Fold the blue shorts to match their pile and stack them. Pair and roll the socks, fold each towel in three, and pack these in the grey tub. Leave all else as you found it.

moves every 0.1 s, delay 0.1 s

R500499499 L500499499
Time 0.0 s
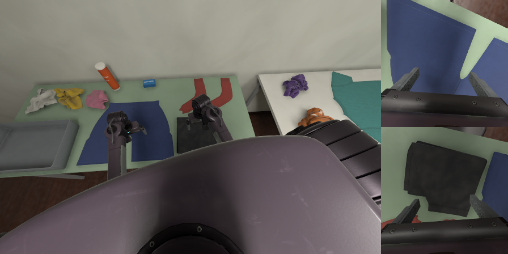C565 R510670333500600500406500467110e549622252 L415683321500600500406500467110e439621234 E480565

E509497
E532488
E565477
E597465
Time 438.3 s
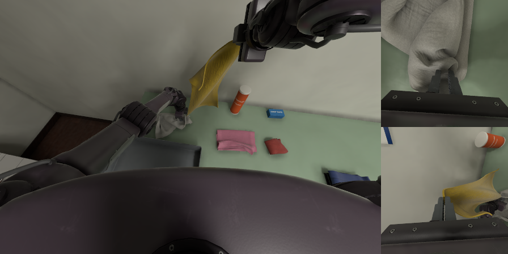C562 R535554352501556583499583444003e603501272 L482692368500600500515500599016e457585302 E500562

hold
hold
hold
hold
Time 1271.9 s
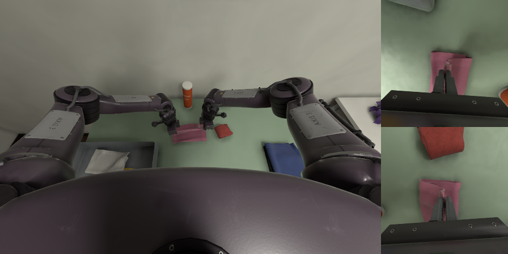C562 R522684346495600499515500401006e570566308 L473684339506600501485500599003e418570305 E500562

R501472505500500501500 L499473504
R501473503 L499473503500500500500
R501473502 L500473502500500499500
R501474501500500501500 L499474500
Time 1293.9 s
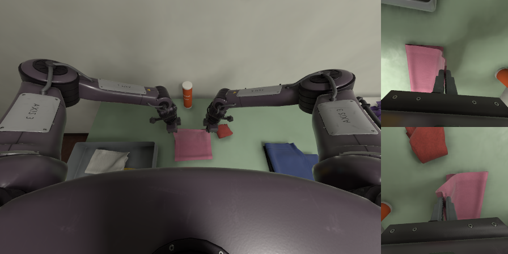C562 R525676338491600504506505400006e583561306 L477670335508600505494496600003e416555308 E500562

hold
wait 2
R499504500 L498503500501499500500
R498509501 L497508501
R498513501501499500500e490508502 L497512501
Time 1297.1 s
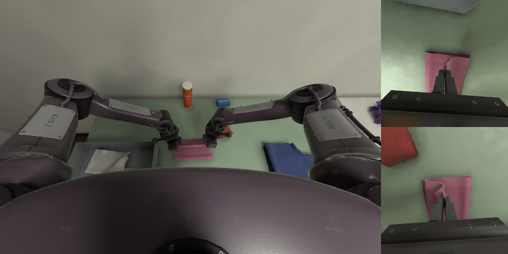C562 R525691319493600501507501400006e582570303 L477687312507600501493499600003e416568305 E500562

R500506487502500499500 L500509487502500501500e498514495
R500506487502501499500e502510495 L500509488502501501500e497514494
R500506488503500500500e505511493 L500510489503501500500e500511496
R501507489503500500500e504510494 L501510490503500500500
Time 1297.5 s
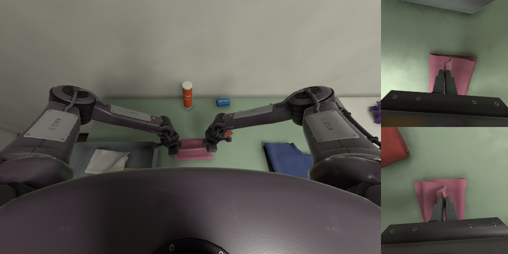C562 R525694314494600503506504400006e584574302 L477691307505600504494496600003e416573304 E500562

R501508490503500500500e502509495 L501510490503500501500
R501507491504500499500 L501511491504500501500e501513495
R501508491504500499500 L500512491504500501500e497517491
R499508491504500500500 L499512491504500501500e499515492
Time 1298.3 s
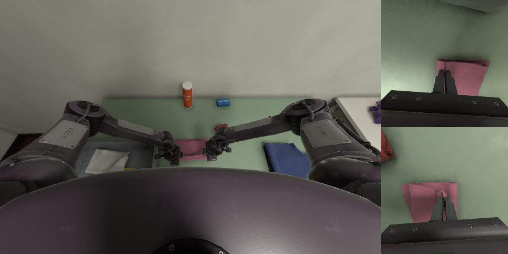C562 R526702307495599515506515401006e586581297 L478701301503599516494484599003e418583300 E500562

hold
hold
hold
hold
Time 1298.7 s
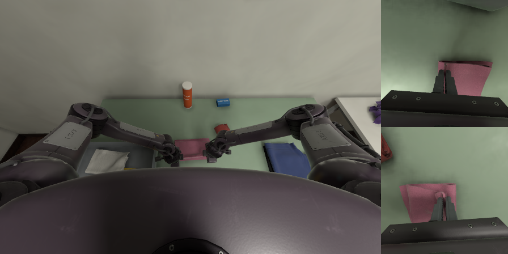C562 R526703307495599516506517402006e586582296 L478703300502598518494483598003e418584300 E500562

hold
R501501500500501499500 L500501499
R502502500499501498500 L501502499500499501500
R501503501497500498500 L501503499500499502500
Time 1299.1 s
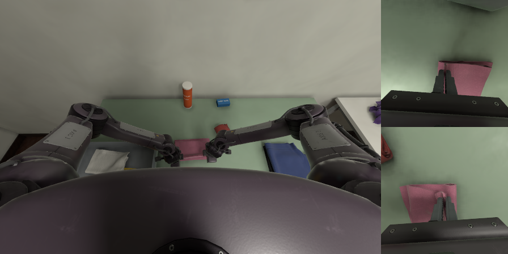C562 R526703307497599516506516401006e585583297 L478704300502598517494483598003e419585299 E500562

R501503501497500498500 L500503500
R501503501497500498500 L500503500501499502500
R501502500498500498500 L500502499
hold
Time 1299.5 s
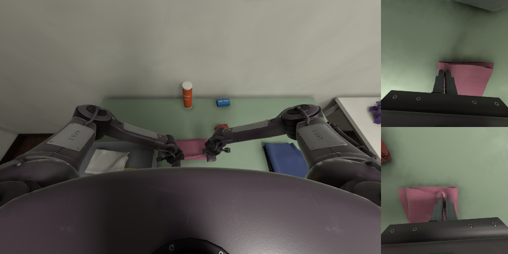C562 R527705308499599511506511401006e583583297 L478705300499598518493482598003e421586299 E500562

R500500499 L499500499500500500500
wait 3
L500499499
hold
R500500500
hold
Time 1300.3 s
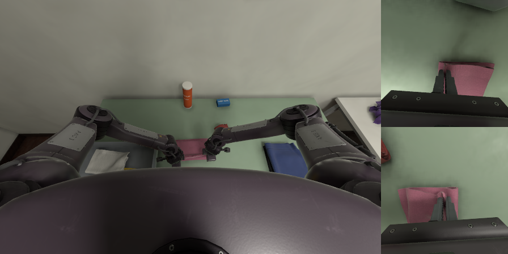C562 R527705308500599511506511401006e582584297 L478705300499598518493482598003e421586299 E500562

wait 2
R501500499500500500516 L500500499500500500531
hold
R501501499499500500500 L499501499501500500500
R501501499 L499501499
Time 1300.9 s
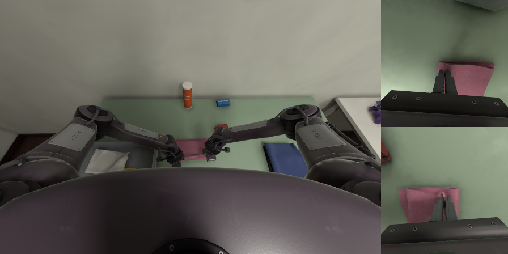C562 R527705308499599511506511401018e582584297 L478705300499598518493482598013e421586299 E500562

R500501499 L500500499501500501500
hold
R500500498
hold
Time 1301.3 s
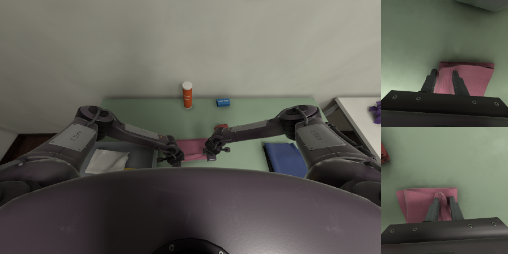C562 R527706308499599510506510401022e582584297 L478705300498598519493481598034e422587299 E500562

hold
hold
R501500495
R502501491 L500500499501501500500
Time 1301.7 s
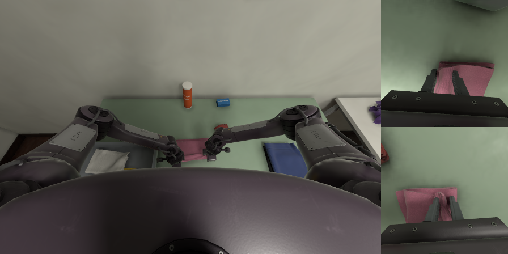C562 R527706307499599510506510401022e583584297 L478705300498598519493481598034e422587299 E500562

R503501488
R503500486 L500499499501500499500
R502500486 L501498500501500499500
R501501489 L500499500501500500500
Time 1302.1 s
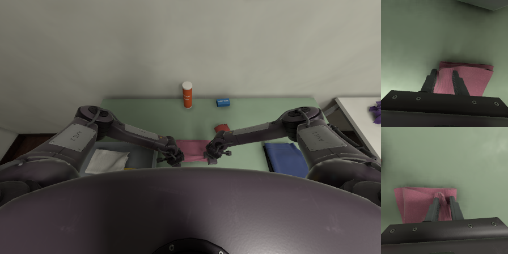C562 R528706302499599510506510401022e585585296 L478705301499598520494480598034e421587299 E500562

R501500493 L501499499501500500500
R500499495 L500498499
R500497497501500500500 L501496499
R499493498502500500500 L501495500
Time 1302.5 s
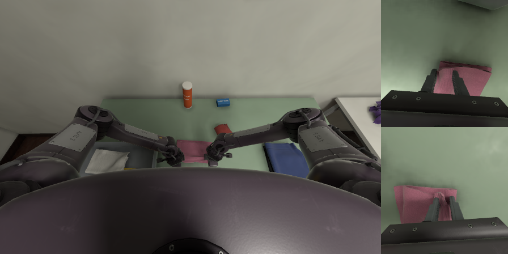C562 R528706300499599511506511401022e585585295 L479705300499598521494479598034e421586299 E500562

R499489500504500500500 L500494499
R498487501504500500500 L500493499
R498489500503500500500 L500494499
R498491500503500500500e500495503 L500496499
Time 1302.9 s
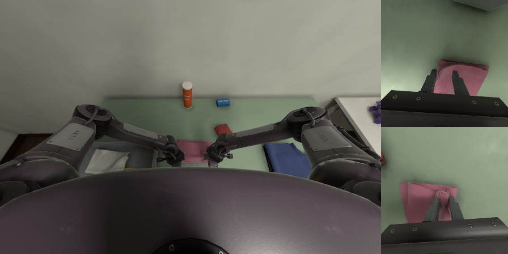C562 R528701300499599516506516401022e587583295 L479702301499598521494479598034e420585299 E500562

R499495500
L500499500
hold
hold
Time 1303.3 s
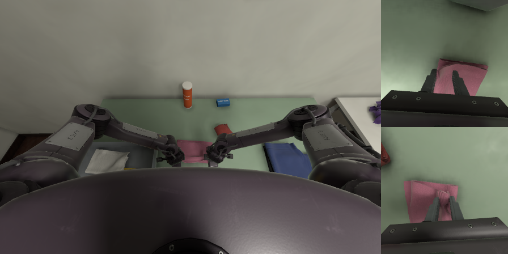C562 R528700300499598517506517402022e587582296 L479702301499598521494479598034e420585299 E500562

R499500501496499500490
R498500503492498499490 L500499499
R497499505489498499490 L500499499
R497499506486498499500
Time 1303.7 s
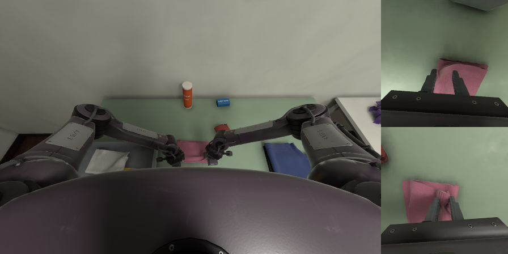C562 R527700302500600507509507401022e585582297 L479702301499598521494479598034e420585300 E500562

R498500507484498498500
R497499506484497498500
R497499506485497498500
R497499506485498498500
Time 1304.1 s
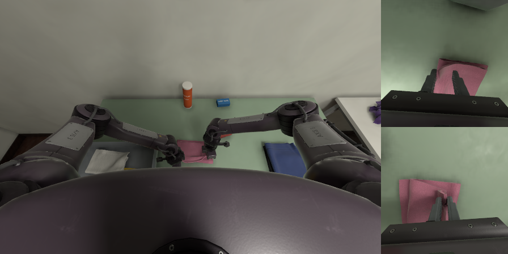C562 R526700305503599483512483402012e577582300 L479702301499598521494479598034e420585299 E500562

R497499504488499499500
R498499502492499499503
hold
R500499499499499500500
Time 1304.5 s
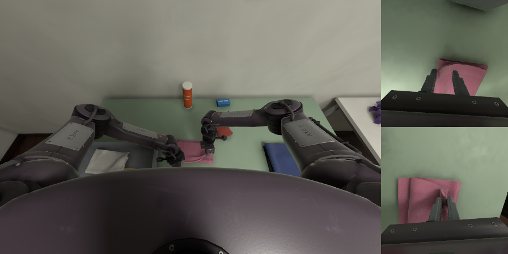C562 R525700307504595470513470406012e570583302 L479702300499598521494479598034e420585299 E500562

hold
hold
R500500500500500500497
hold
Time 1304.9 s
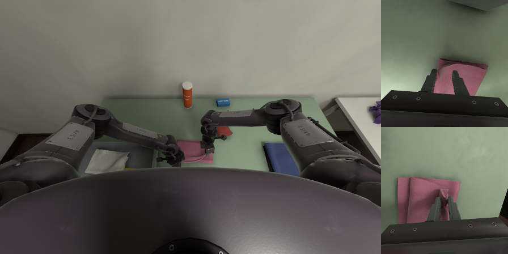C562 R525700307504595470514470406015e570583302 L479702300499598521494479598034e420585299 E500562

hold
R500499498501500500496
hold
R500499499500501500503
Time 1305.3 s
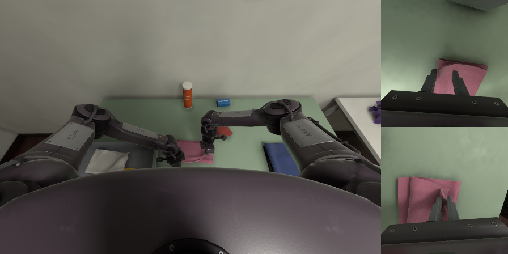C562 R525700307504595470514470406011e570583302 L479702300499598521494479598034e420585299 E500562

hold
R500500499500500500500
hold
R500502499
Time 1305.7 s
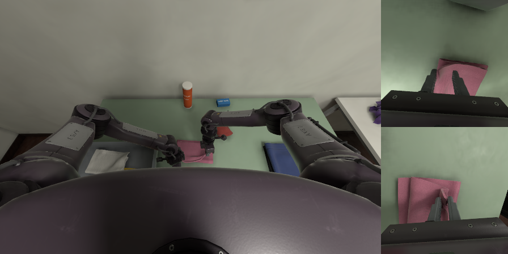C562 R525700307504595470514470406014e570583302 L479702300499598521494479598034e420585299 E500562

R501504499
R501506499
R500508499
R500509499
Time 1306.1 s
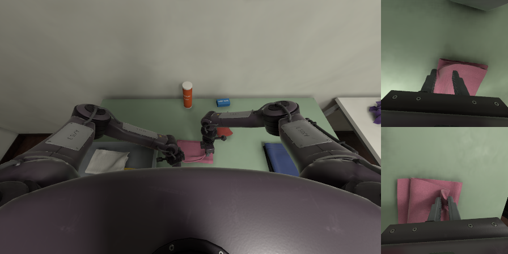C562 R525703307504595470513470406014e568585301 L479702300499598521494479598034e420585299 E500562

R500509499
R501507499
R501505499
R500504498
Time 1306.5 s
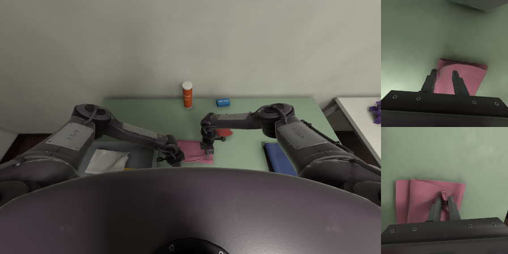C562 R525706307504595470514470406014e567587301 L479702301499598521494479598034e420585299 E500562

hold
hold
R500502496504499501512
R501503494508499501500e512497500
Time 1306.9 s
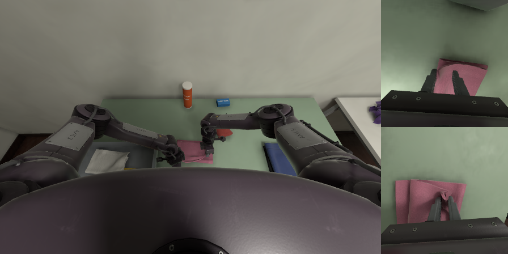C562 R525706307504596472514472405015e568587300 L479702301499598521494479598034e420585299 E500562

R501503493510500501500
R501502493509500501500
R501502494506500501500
hold
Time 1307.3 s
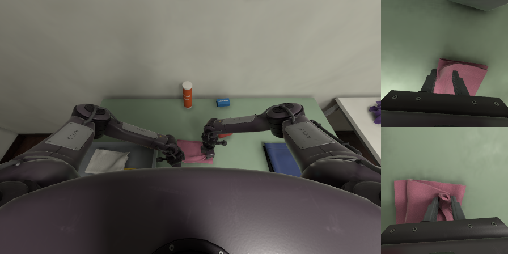C562 R525706305502599485515485402027e574585300 L479701301499598521494479598034e420585300 E500562

R500501498500500500497
R500501498
R500501498499500500490
R500501498500500500490
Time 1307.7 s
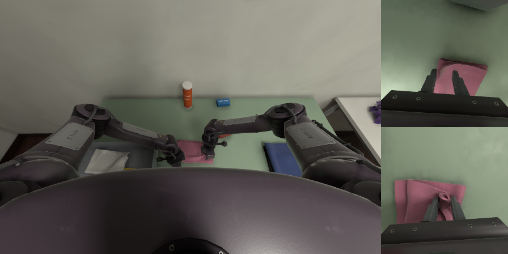C562 R525707305502599485515485402021e574585300 L479701301499598521494479598034e420585299 E500562

R500501498500500500505
hold
hold
hold
hold
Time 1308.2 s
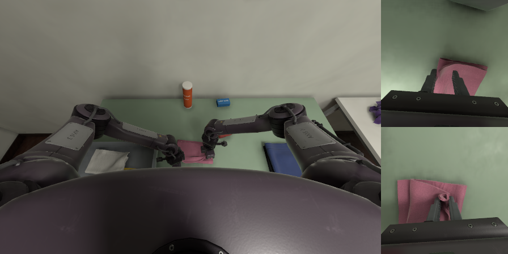C562 R525707305502599485515485402024e574585300 L479701301499598521494479598034e420585299 E500562

hold
hold
R501501496504500500512
R502501493507500501500
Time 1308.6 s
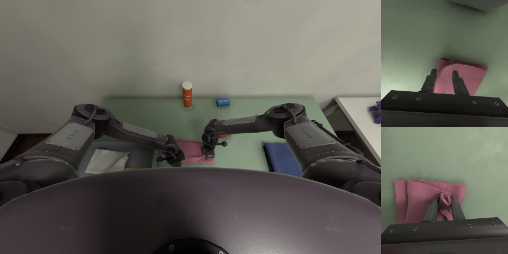C562 R525707304502599487515487402038e575585299 L479701301499598521494479598034e420585299 E500562

R502501495505500501500
hold
hold
hold
R502501495503501500512
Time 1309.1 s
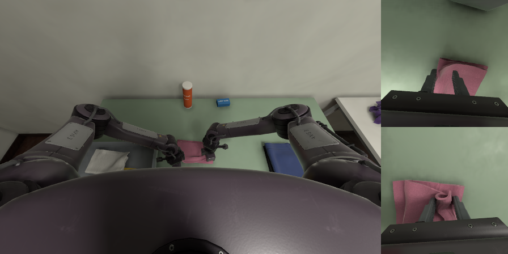C562 R526707304501600492515492401038e577585299 L479701301499598521494479598034e420585299 E500562

R502502493505501500500
R502501493
R501501496
hold
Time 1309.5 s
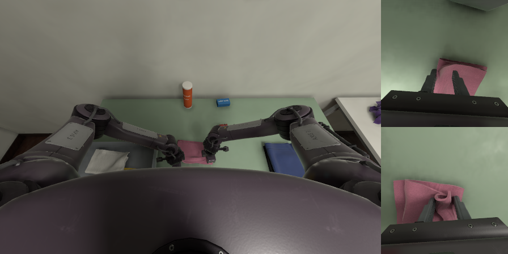C562 R526707302501600496514496401050e579585298 L479701301499598521494479598034e420585300 E500562

hold
hold
hold
R500500498501500501512
R501500496502500501500
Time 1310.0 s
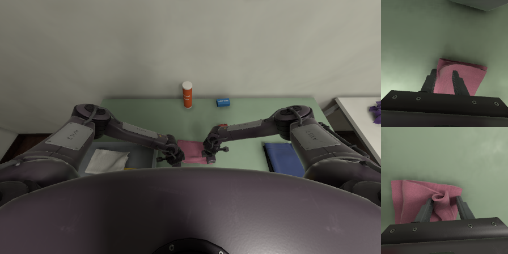C562 R526707302501600496514496401050e579585298 L479701301499598521494479598034e420585300 E500562

hold
R500500497501500500500
hold
hold
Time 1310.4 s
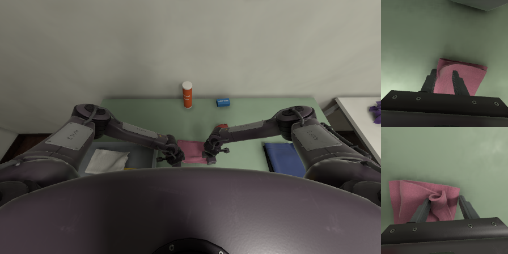C562 R526707301500600499514499401062e580585297 L479701301499598521494479598034e420585300 E500562

hold
hold
R500496500499499500500
R500492501498499500500
R500487501498498500500
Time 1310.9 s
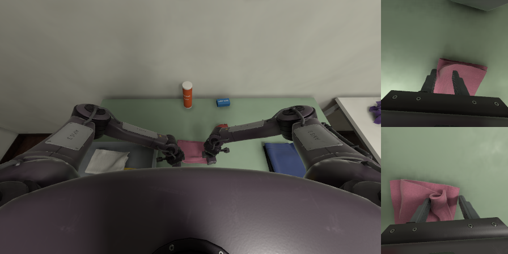C562 R526706301500600497515497401062e581584298 L479701301499598521494479598034e420585300 E500562

R500484502498498499500
R500487501498498499500
R500491500
R500495499
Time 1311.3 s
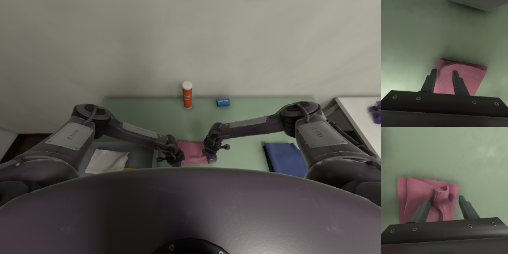C562 R526700302501600495518495402062e582581299 L479701301499598521494479598034e420585299 E500562

hold
hold
R499499502497498500460
R497499504495496499500
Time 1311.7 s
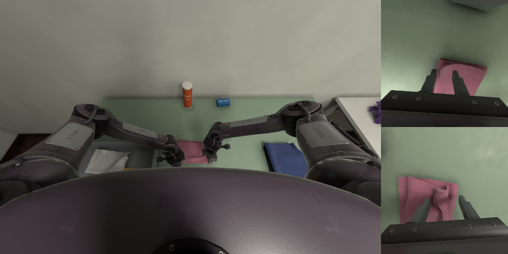C562 R526700302501600493519493402062e581581299 L479701301499598521494479598034e420585300 E500562

R495499506493495498500
R495499507491494498500
R496498506493495498500
R497498504495496499500
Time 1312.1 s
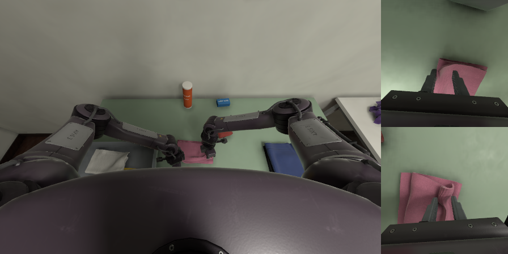C562 R524700305505598482526482405022e574581302 L479701300499598521494479598034e420585299 E500562

hold
hold
hold
hold
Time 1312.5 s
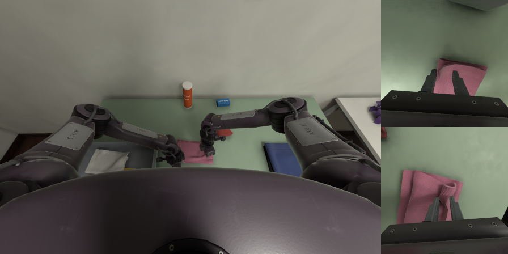C562 R524699306505598480528479406022e572581302 L479701300499598521494479598034e420585299 E500562

R500502499
R500504499500500499500
R500505499
R500506499
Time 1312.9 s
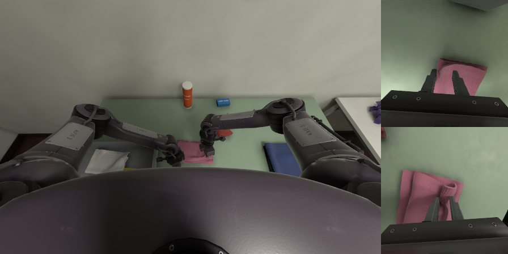C562 R524701306506598480528479406022e571582302 L479701300499598521494479598034e420585299 E500562

R500507499e494502500
R500508499e493502500
R500508499
R501507499
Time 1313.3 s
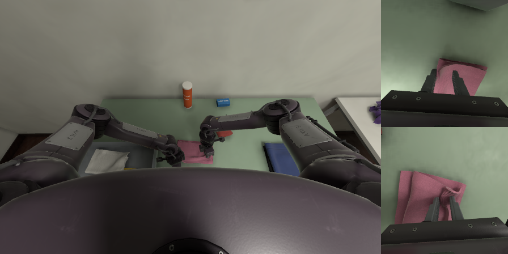C562 R524705306506598480528479406022e569584302 L479701301499598521494479598034e420585299 E500562

R500505499
R500504499501501500500
hold
hold
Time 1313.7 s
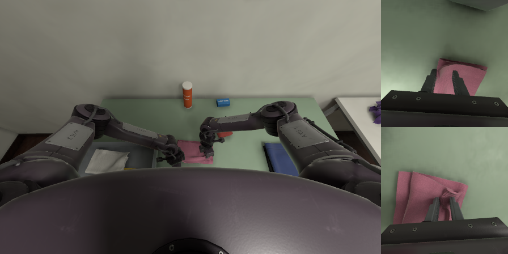C562 R524706306506598481527480406022e568585301 L479701301499598521494479598034e420585300 E500562

R500502500504499501511
R500503500508499503500
R500502500507500502500
R500501500503501501500
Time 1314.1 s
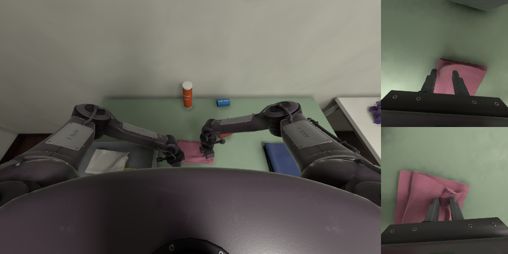C562 R524707306504599488528487405022e572584301 L479701301499598521494479598034e420585300 E500562

hold
hold
hold
hold
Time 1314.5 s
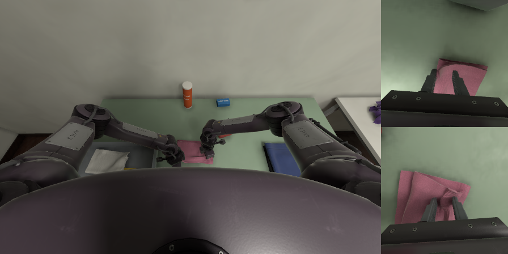C562 R524707306504599488528488405032e572584301 L479701301499598521494479598034e420585299 E500562

R500502500504500501512
R499503502507500502500
R500502501505500502500
hold
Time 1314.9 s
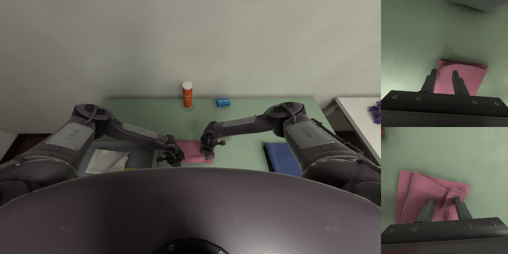C562 R524707307502600495528494404044e574584300 L479701301499598521494479598034e420585300 E500562

hold
R500502502503500501511
R500502504505500501500
hold
